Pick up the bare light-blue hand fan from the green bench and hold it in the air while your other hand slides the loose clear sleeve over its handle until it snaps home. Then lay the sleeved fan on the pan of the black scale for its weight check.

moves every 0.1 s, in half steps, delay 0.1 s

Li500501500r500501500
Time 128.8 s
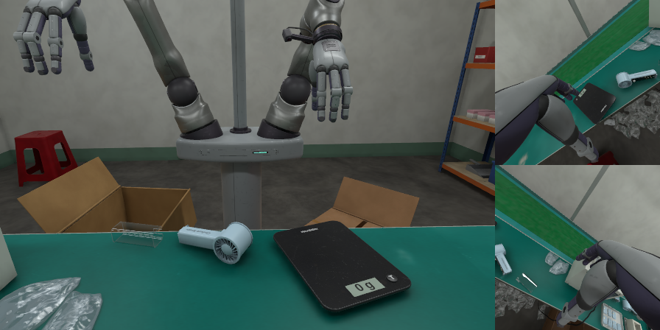C520 R411495396500600499497499400106t516488636i528615637m505616638r482616634 L536521409500600499504501600105t517512636i528385637m505384638r482384634

R505516497500502502500t500506501i499494501m500494500r501494500 L490508491502504500500t500494501i499506501m500506500r501506500
R512540495497506503500t500511501i499489501m500488500r501488500 L474522478505508503500t500489501i499511501m500512500r501512500
R519564490496508501500t500511501i499488500m500488500r501488500 L457538463509512504500t500488501i499513500m500512500r501512500
R522582487498508500500t500512500i499490500m500488500r501489500 L447546455509516506500t500495500i500505500m500499500r500505500
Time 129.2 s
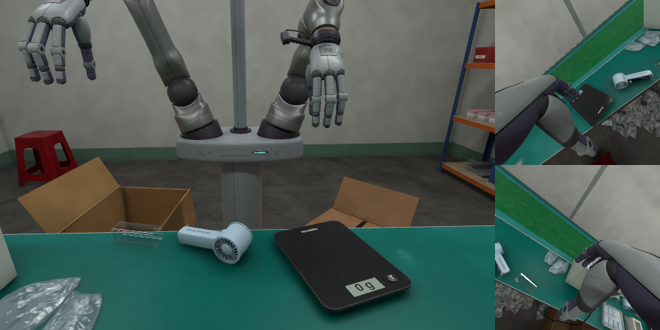C520 R413501395499600498494498400094t517496637i528606639m506607638r483607634 L532524406499600502508498600093t517504637i528394638m506393638r483393634

R525592483t500511500i499490500m500488500r501489500 L440552449509516506500t500486501i500506501m500503500r500505500
R526596484502504499500t500510500i499490500m500490500r501490500 L439552446507516506500t500499500i500502500r500503500
R526596484503506497500t500512500m500497500r500494500 L439552446504518507500t500499500i500503500r500504500
R526596484505506497500t500500499i500501500m500498500r500499500 L439552446504516507500i500498499m500501500
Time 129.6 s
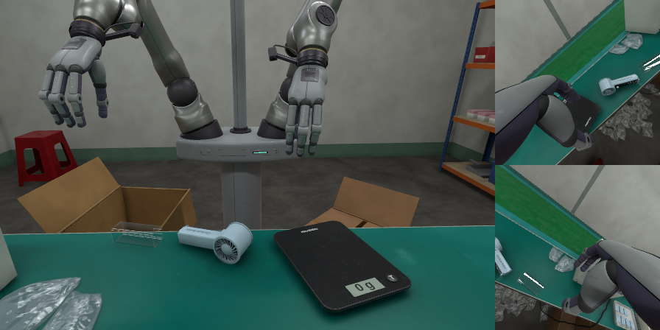C520 R418521391499600499490499401067t517509637i526593638m506594638r484594634 L519536395495599509521492597080t517495638i527401639m505397638r484399634

R526594484504506499500t500501500i500498500m500498500r500499500 L439552446503514507500t501482500i500507501m500505500r500501500
R526596484504506499500t500498500i500499500m500498500 L439552446501514506500t500500499i500501500m500503500
R526592484504506499500 L440552449499514506500t500492500i500506500m500504500
R525586483504506501500 L444548452499512504500t499509499i500497499m500500499
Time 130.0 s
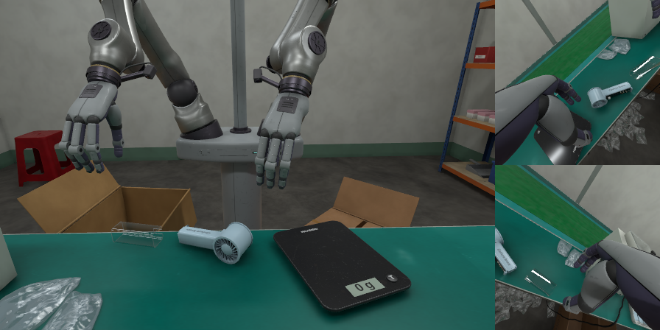C520 R424542388500600503485503401064t517511637i526592638m506592638r484593634 L505548384492599512533491594071t517490637i527404639m506401638r484400634

R522578485500508500500 L449542455499510504500m500499500
R521572489498506500500 L452538458500510502500m500499500
R519562490498506500500 L461534464500510502500
R514552491496504501500 L466530469500508502500
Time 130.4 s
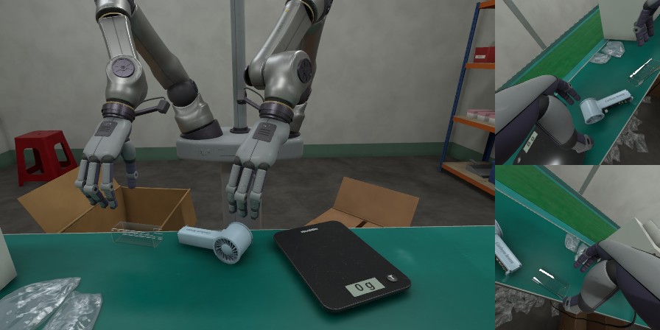C520 R429559385500600504481504402064t517511637i526592638m505592638r484592634 L494557375491599513540492591078t516496637i527402638m506400638r484400634

R512542493494502501500 L473524475501506502500
R510536494494502499500 L476520480503506503500
R507524496495502497500 L485512486501506502500
hold
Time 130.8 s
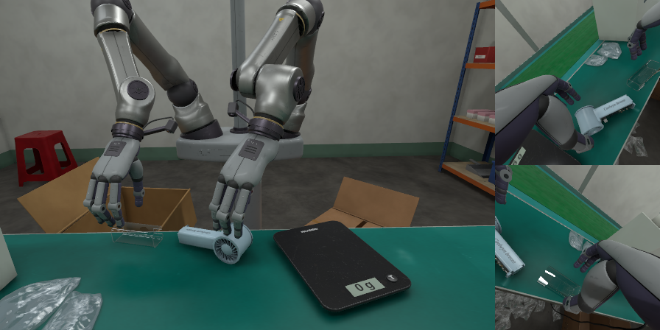C520 R431568383500600501478501402064t517511637i526592638m505592638r484592634 L488562370490598515545491589078t516496637i527402638m505400638r484400634

hold
hold
hold
R498520500t500503500i500497500m500496500r500497500 L498526500t500497500i500503500m500503500r500503500
R496540501500502502500t500505500i500498500m500498500r500496500 L496552499t501493500i500504500m500502500
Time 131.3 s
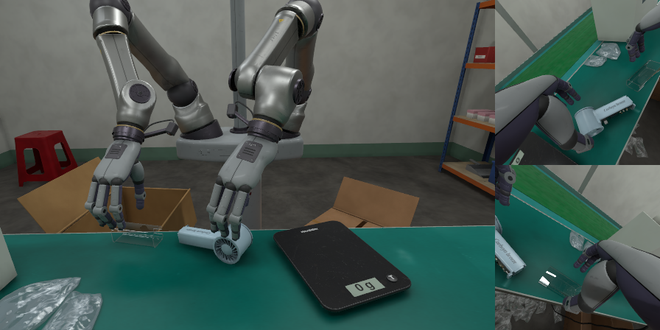C520 R432569383501600500478500402064t517511637i526592638m506592638r484592634 L487562369490598515546491588078t516496637i527402638m506400638r484400634

R496546499t501520498i499489499m500494499 L496560499t500498500i500502500m500502500r500502500
R500538500t500501500i500499500m500499500 L500552500500500502500m500501500r500501500
R500532500t500496500i500500499m500499500 L500542498t500502500
R500524500i500503500 L500530498m500501500
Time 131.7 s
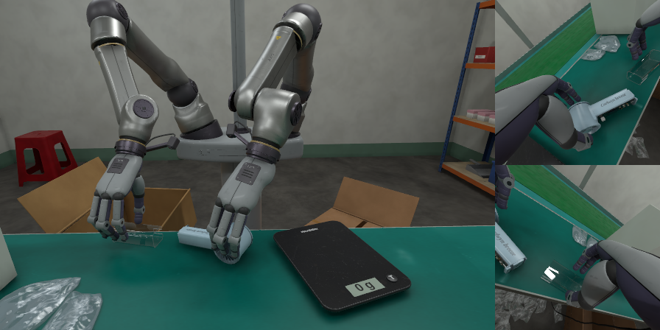C520 R431578383500600500477500403046t517523636i525584638m506587638r485589634 L487574369489598515546491588072t516492637i527404638m505403638r484403634

R500514500 L500516500
hold
hold
hold
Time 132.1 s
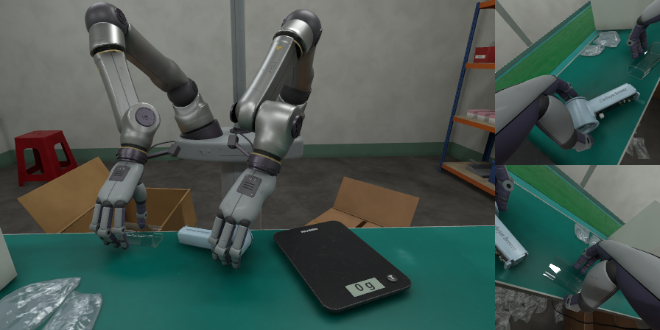C520 R431581383500600500477500403056t517515637i526587638m506588638r485589634 L487578369489598515546492588073t516493637i527404638m505404638r484403634

Rt500506500i500495500m500495500r500495500 Lt500494500i499505500m500505500r500505500
hold
Ri500495500m500495500r500495500 Li500505500m500505500r500505500
Rt500504500i500495500m500495500r500495500 Lt500495500i500505500m500505500r500505500
Rt500504500i500495500m500495500r500494500 Li500505500m500505500r500505500
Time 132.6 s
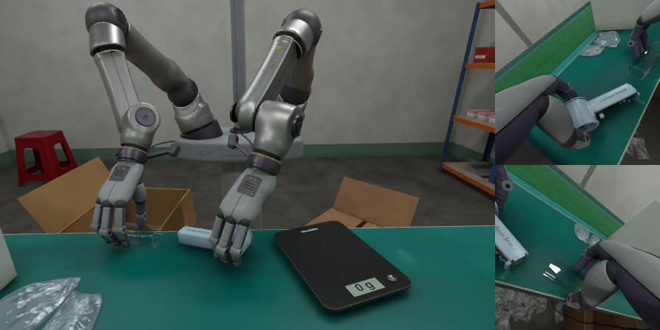C520 R431581383500600500477500403045t517520637i525582638m505582638r485583634 L487578369489598515546492588062t517488637i526410638m506409638r485409634

Ri500495500m500495500r501494500 Lt500496500i500505500m500505500r500505500
Rt500504500i500495500m500495500r501494500 Lt500496500i500505500m500505500r500505500
Rt500499500i500495500m500495500r501494500 Lt500501500i500501500m500505500r500505500
Rt500509498i500496499m500498499 Lt501483498i499509499m500504499r500505500
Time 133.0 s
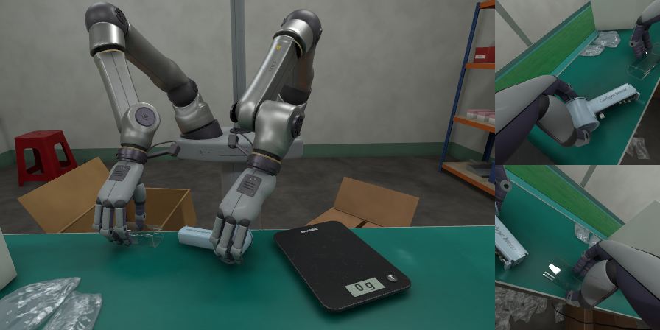C520 R431581383500600500477500403037t517523637i525577638m505576638r486576634 L487578369489598515546492588054t517485637i526415638m505414638r485415634

Rt502528492i499487496m500494497r500496499 Lt502464491i499519496m500509497r500505499
Rt504545483i498478492m500490495r500493498 Lt504450483i498527493m500513496r501507499
Rt504547480i498474491m500487495r501492497
R500486500t504547480i498472490m500485495 L500490500t504451482i498529492m500516495r501508498
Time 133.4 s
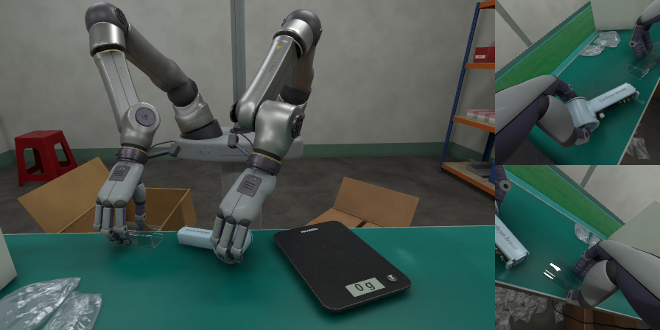C520 R431581383500600500477500403034t518525636i525576638m505575637r486574634 L487578369489598515546492588050t517482637i525416638m505416638r485416634

R498462500502500500500 L500470500
R499438496503498503500 L499450498
R500422490503494505500 L499438494501498502500
R505416481503490507500 L500432490503496505500
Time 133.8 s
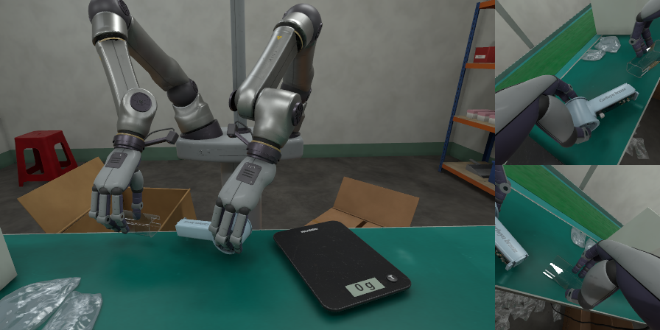C520 R431571383499600501479501402033t518525637i525575638m505575637r486574634 L487570369489598515546492588049t518482637i525416638m506416638r485416634

R505420468502486511500 L500436484503492507500
R507432463501482515500 L499446477503490507500
R507444463503482515500 L500456473504488509500
R507454463505484515500 L500464473505488512500
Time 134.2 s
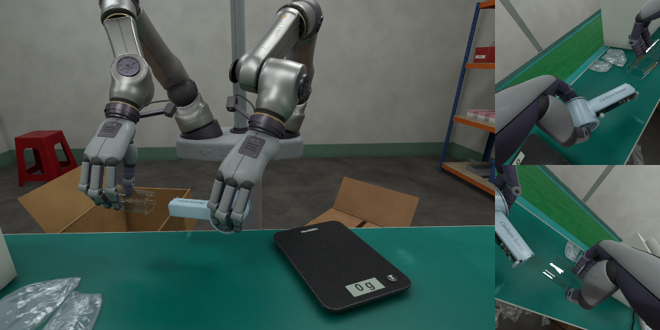C520 R432555376490600502490501401033t518525637i525575638m505575637r486574634 L486557365483597516541492591049t518482637i525416638m506416638r485416634

R507464469503486513500 L501474478504490509500
R512472474502488511500t502547480r500493498 L501480480504490507500
R517480479502492509500 L500484484503492507500
R518490486503494505500 L501488488501494506500
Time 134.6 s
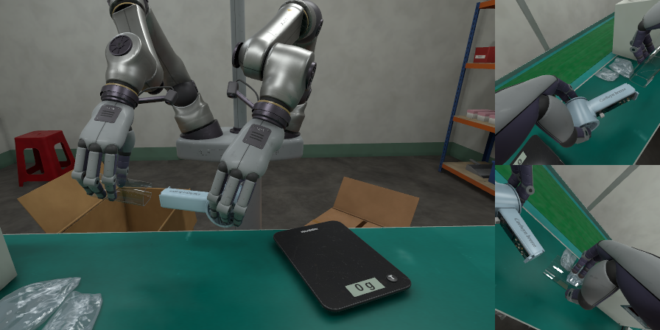C520 R434547370482598502499502400033t518525637i525575638m506575637r486574634 L486552360475595518534491594049t518482637i525416638m506416638r485416634

hold
L500498498
Lt502451482
hold
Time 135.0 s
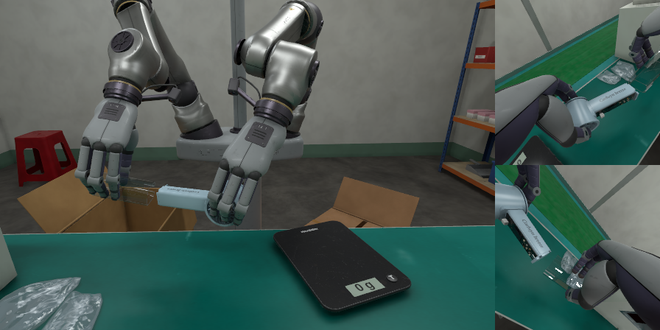C520 R436546368480598503501503400033t518525637i525575638m505575637r486574634 L486550359473595517533492594049t518482637i525416638m506416638r485416634

hold
hold
hold
R508498502500504500500
R514498501500506500500
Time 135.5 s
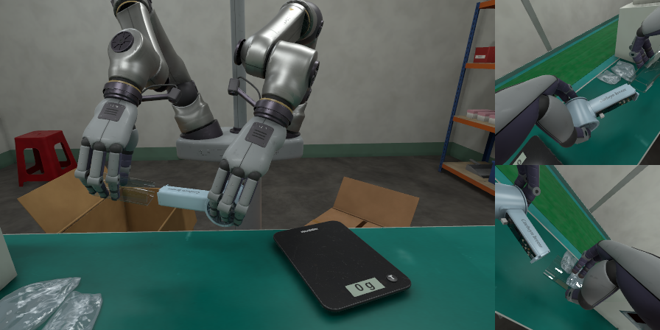C520 R436546368480598503501503400033t518525637i525575638m506575637r486574634 L486551359473595517533492594049t517482637i525416638m505416638r485416634

R518498500
R515500497
R513500497
R511500496
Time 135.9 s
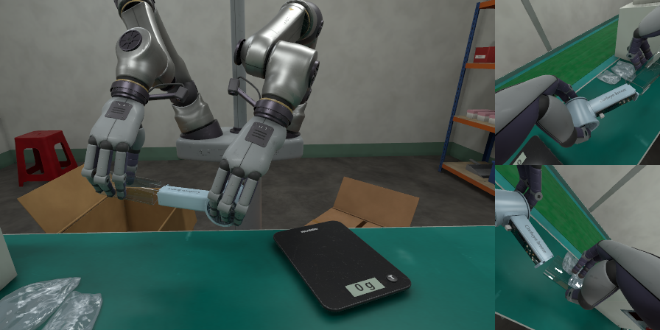C520 R439546368480598504499503400033t518525637i525575638m506575638r486574634 L486551359473595517533492594049t517482637i525416638m506416638r485416634

R507500497t501547480i498473490m500486495
R504502501
R503504505
R503508507500502498500
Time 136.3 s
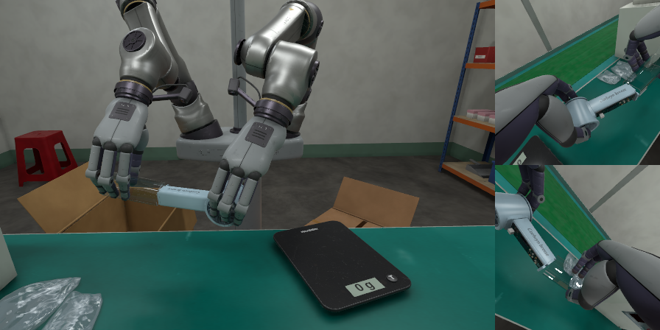C520 R440546368480598504499503400033t517525637i525575638m505575638r486574634 L486551359473595517533492594049t517482637i525416638m506416638r485416634

R500510508499508494500
R502510511497514487500
R502508511495516485500
R502508509495516485500
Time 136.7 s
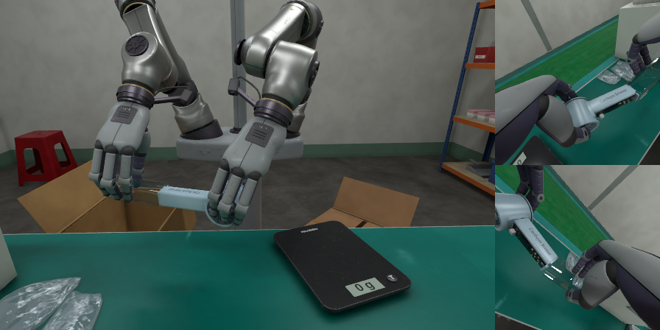C520 R441548370485599504493503400033t517525637i525575638m506575638r486574634 L486551359473595517533492594049t516482637i525416638m505415638r485417633

R503508507495516486500
R503508507497514487500
R505506505496510489500 Lr500507499
R505504503498508491500
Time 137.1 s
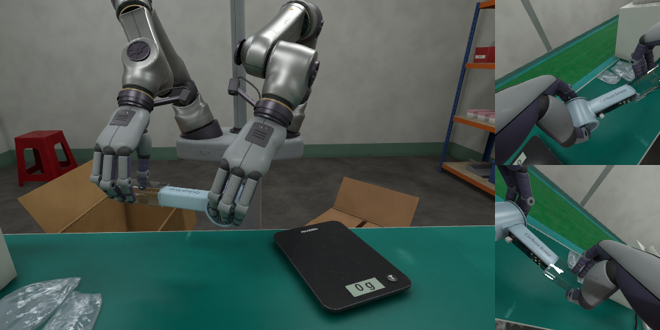C520 R442550371497600501482501402033t517525637i525575638m505575638r486574634 L486551359473595517533492594049t516482637i525416638m505416638r485416634

R507500497
R509498496
R507498497
hold
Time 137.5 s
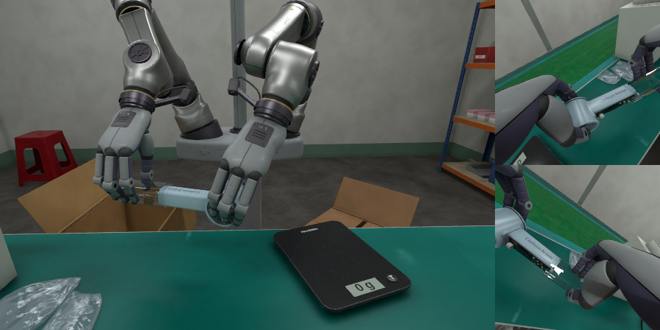C520 R444550371501600501478501402033t517525637i525575638m505575638r486574634 L486551359473595517533492594049t516482637i525416638m505415638r485416634

hold
R516498493
R534498487
R547500484
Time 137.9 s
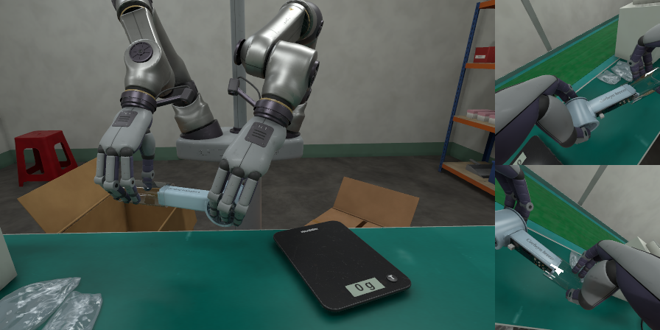C520 R445550371500600501478501402033t517525637i525575638m506575638r486575634 L486551359473595517533492594049t516482637i525416638m506415638r485416634

R549500485498502500500
R551498485
R548500487500500500500
R542500487
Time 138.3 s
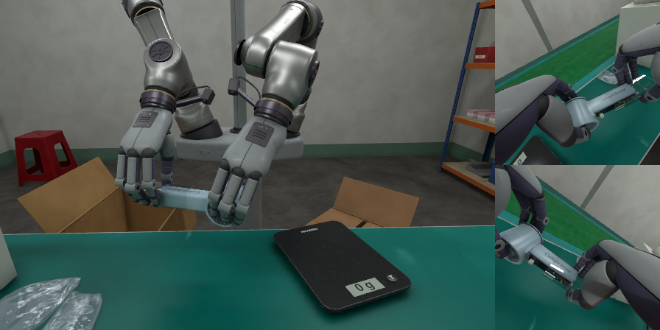C520 R456550368501600500477500403033t517525637i525575638m505575638r486574634 L486551359473595517532492594049t516482637i525416638m506415638r485418633

R533500489
R527500490
R525500491
R522498493
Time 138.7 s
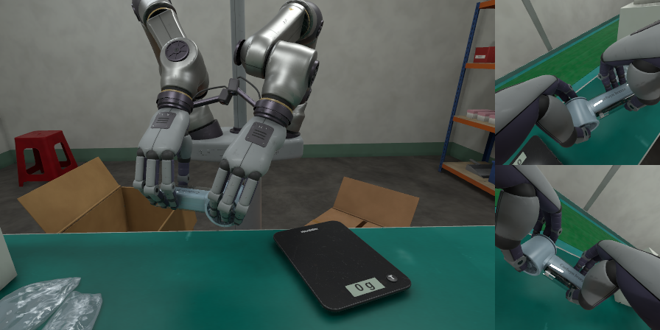C520 R463550366501600500478500403033t517525637i525575638m505575638r486574634 L486551359473595517532492594049t517482637i525416638m506415638r485418633

R526500494
R530500493
R533498491
R528498494t506547479m500486494 L484500507502504500500t506451482r500507499
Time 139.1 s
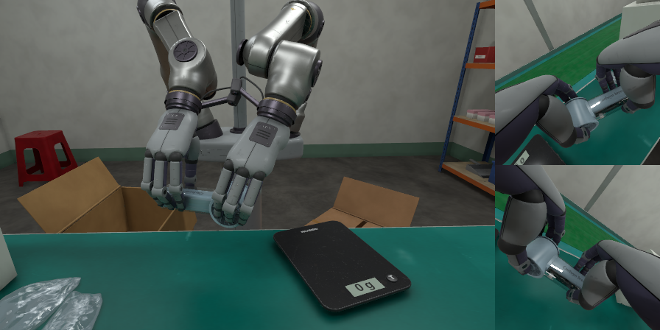C520 R467550364500600501476501403033t516525637i525575638m506575638r486574634 L488550358473595517531492595049t516482637i525416638m506415638r485418633

hold
hold
hold
R508498500
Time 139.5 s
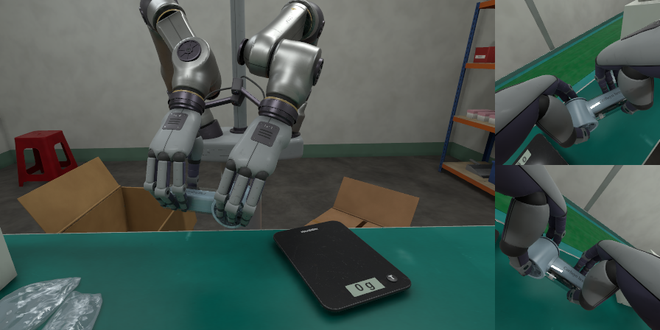C520 R468550364500600501476501403033t514525636i525575638m505575638r486575634 L489550358474595517531492595049t515482637i525416638m506415638r485416634

R495498505
R486500507
R484500507
R485498505
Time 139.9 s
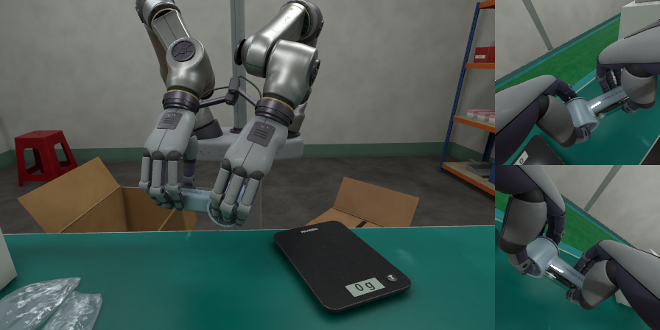C520 R466550365500600500477500403033t516525636i525575638m505575638r486574634 L487550358473595517532492595049t516482637i525416638m506416638r485416634

R487500503
R491500502
hold
L504500499t502451482r501507499
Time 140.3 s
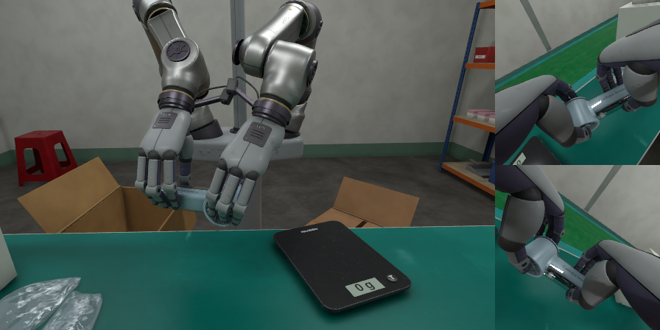C520 R464550365501600500478501402033t517525636i525575638m505575638r486574634 L486550359473595518533492594049t518482637i525416638m506416638r485417634

hold
Rt502536487i498479493m500489496r500495498
Rt500513497i499493498m500496499r500498500
Rt500499500i500501500m500501500r500501500
Rt500499500i500501500m500501500r500502500
Rt500499500i500502500m500502500r500502500
Rt499499500i500502500m500502500r500503500
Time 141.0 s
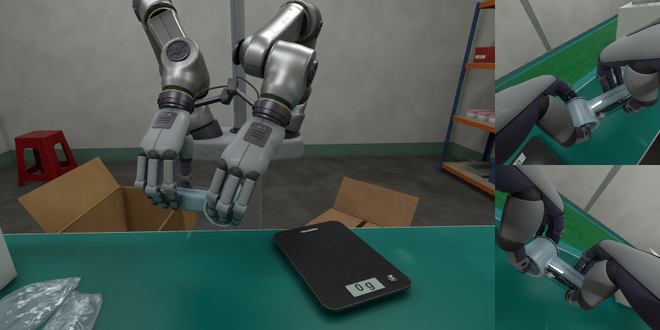C520 R464550365501600500478500402038t518523637i525577638m506576638r486575634 L486551359473595518533492594049t517482637i525416638m505416638r485416634

Rt499495500i500505500m500505500r499506500
Rt499491500i501510500m500510500r499510500
Rt499493500i501507500m500507500 Lt502451482
Rt499498500i500503500
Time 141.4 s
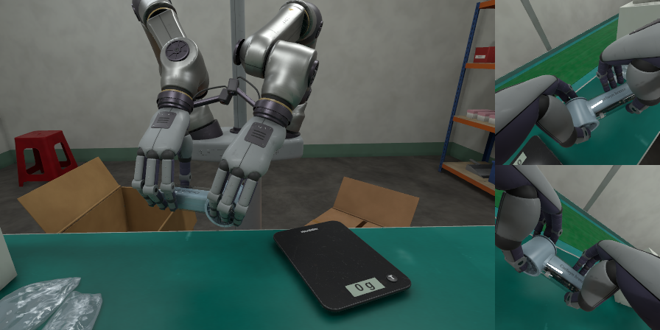C520 R463550365501600500478500403045t517519637i525581638m505580638r486580634 L486551359473595518533492594049t517482637i525416638m505416638r485416634

R498496501t500501500 L504498499
R485476505t500502500 L526500494
R467456509 L552502490
R447450514 L574504491500496500500
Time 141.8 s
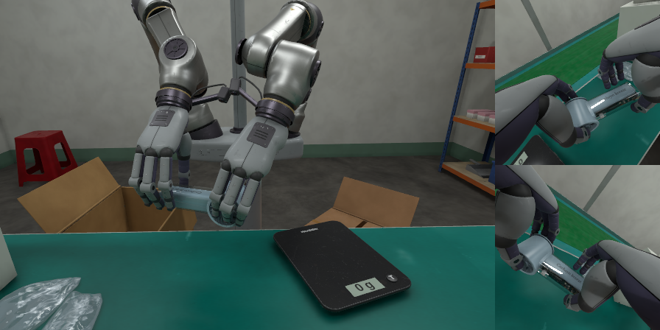C520 R462548366501600500478500402054t517516637i526586638m506586638r485587634 L488551358473595518533492594049t516482637i525416638m505416638r485416634

R432454519 L589508496499492498500
R429462520 L595514508499490496500
R438476518 L593520516499490496500
R447482516 L594520520497488493500
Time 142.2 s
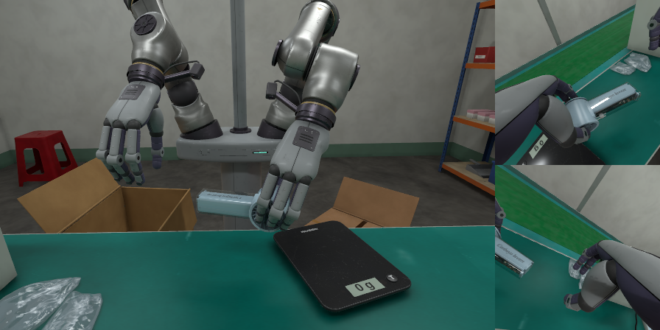C520 R448538369501600500478500403053t517516637i526586638m506586638r485587634 L507553358474595516528492596049t516482637i525416638m505416638r485416634

R456486512 L594520520497488493500
R473490508 L596520521499488494500
L592522520499488494500
L584520518497490495500
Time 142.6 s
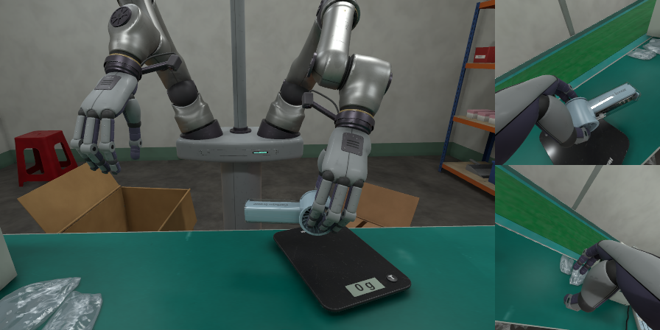C520 R439535372501600500478500402053t517516637i526586638m505586638r485587634 L528558362477597512519492598049t516482637i525416638m506416638r485416634

L572522515499492496500t502452482r501508498
L557532511499492496500
L537540507
L521542505500498498500
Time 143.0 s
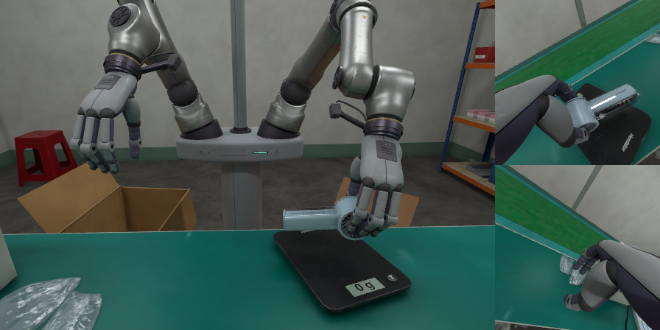C520 R439535372501600500478500403053t517516637i526586638m505586638r485587634 L543562365479597510512493599049t515482637i525416638m506415638r485416634

L510538502
L502530500
L500522500
L498510500
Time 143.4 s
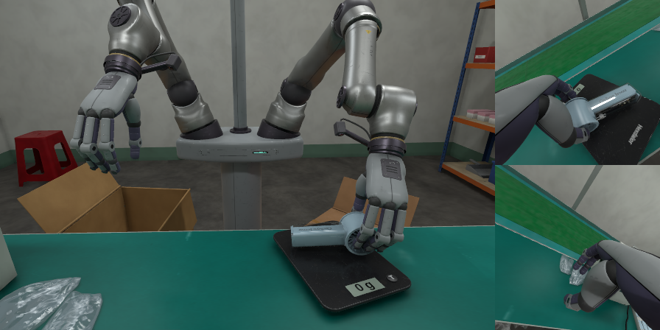C520 R439535372501600500478500403053t517516637i526586638m505586638r485587634 L547572366480598509510493599049t515482637i525416638m505415638r485416634

L500502500
hold
hold
L500500500t501474494i499515497m500508498r500504499
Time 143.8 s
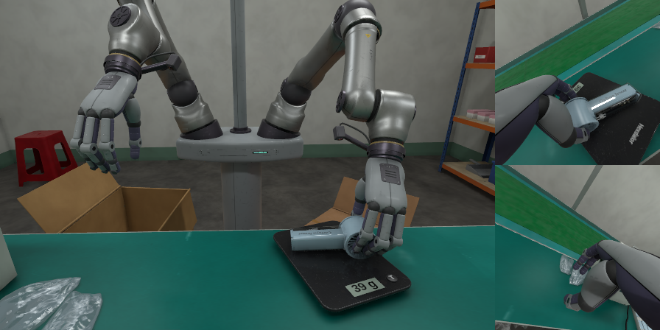C520 R439535372501600500478500403053t517516637i526586638m505586638r485587634 L547573366480598509510493599049t515482637i525416638m505415638r485416634

Lt501500500i500499500m500501500r500501500
Lt500501500m500499500r500499500
Lt500501500i500498500m500498500r500498500
Lt499500500i500498500m500497500r500497500
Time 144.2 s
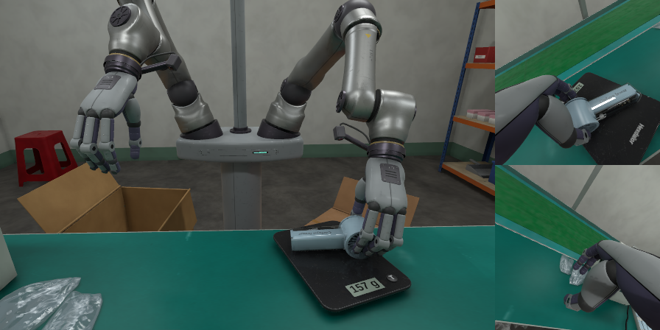C520 R439535372501600500478500403053t517516637i526586638m505586638r485587634 L547573366480598509510493599054t516485637i526415638m505415638r485415634

Lt500501500i500497500m500497500r500497500
Lt500508500i501492500m500492500r499492500
Lt501508500i501492500m500492500r499491500
Lt501505500i500495500m500495500r500495500
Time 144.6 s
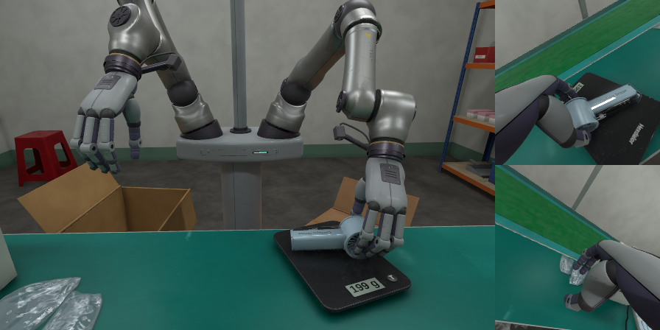C520 R439535372501600500478500403053t517516637i526586638m505586638r485587634 L547573366480598509510493599058t515486637i526412638m506411638r485412634

Lt501500500i500499500m500500499
L500490500i500501500m500501500r500501500
L500468500
L500446500
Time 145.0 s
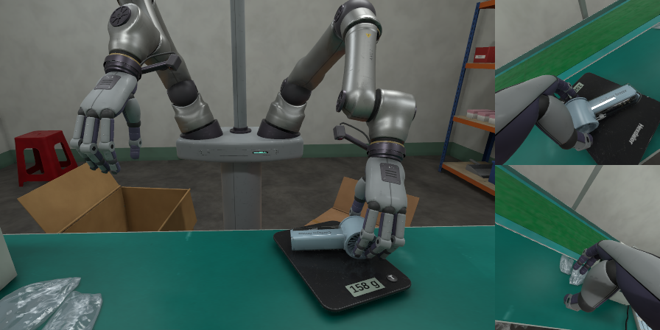C520 R439535372501600500478500403053t517516637i526586638m506586638r485587634 L547573366480598509510493599069t516492637i526406638m505406637r484405634

L498434500
L498430500
L500436500
L500444500
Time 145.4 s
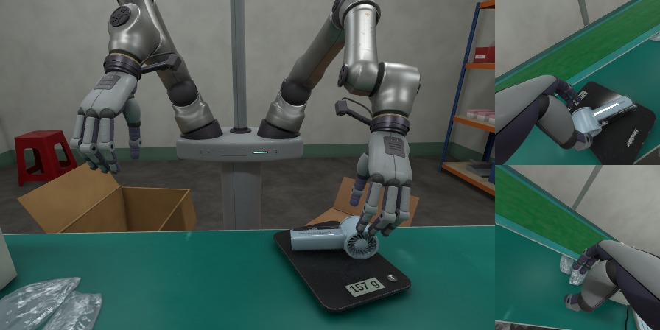C520 R439535372501600500478500403053t517516637i526586638m505586638r485587634 L547559366480598509510493599069t516491637i526406638m505406638r484406634

L500454500
L500468500
L500486500
hold
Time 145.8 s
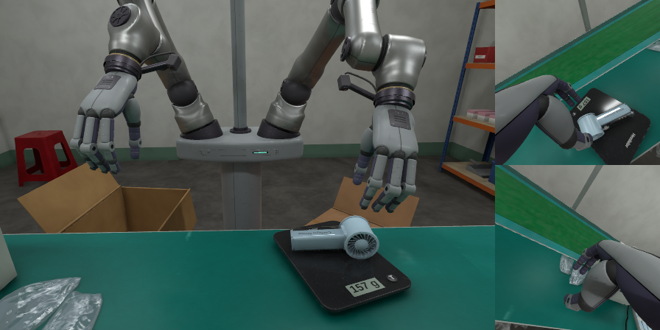C520 R439535372501600500478500403053t517516637i526586638m505586638r485587634 L547549366480598509510493599069t516491637i526406638m505406638r484406634

L500500500
hold
hold
hold
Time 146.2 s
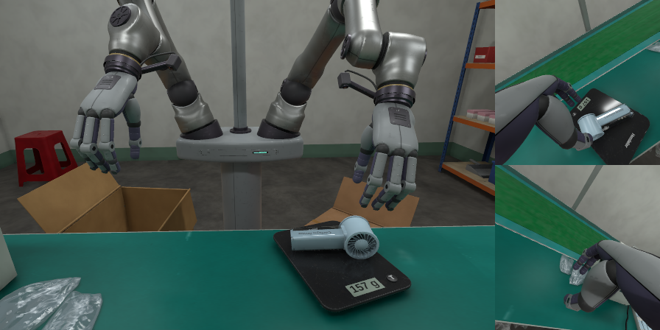C520 R439535372501600500478500403053t517516637i526586638m505586638r485587634 L547548366480598509510493599069t516491637i526406638m506406638r484406634

hold
hold
hold
hold
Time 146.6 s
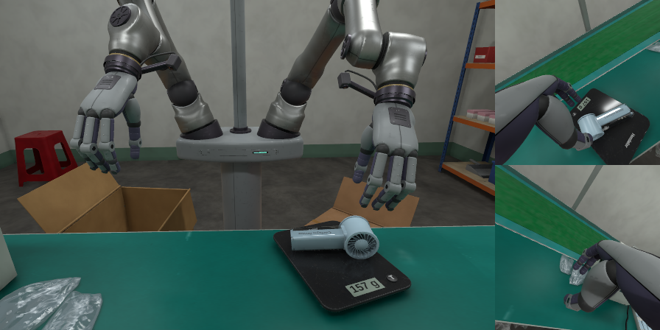C520 R439535372501600500478500403053t517516637i526586638m505586638r485587634 L547548366480598509510493599069t516491637i526406638m506406638r484406634

done
